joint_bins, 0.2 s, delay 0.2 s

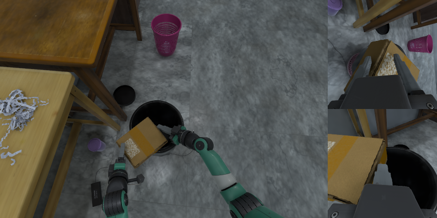R joints 0 -1 81 51 -39 -52, 425 -78 504, 69 49 -52, 48 -86 -17, 0. L joints -11 -10 105 0 -48 71, 387 126 523, 71 -14 -69, 58 -43 69, 49. Torso joints 12. Base. Head -24 69. Camera 251 -23 1223, 33 -15 -93, -41 -91 0

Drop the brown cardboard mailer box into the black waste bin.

138 137 110 133 136 121 0 123 153 88 139 140 115 152 128 128 128 128 128 128
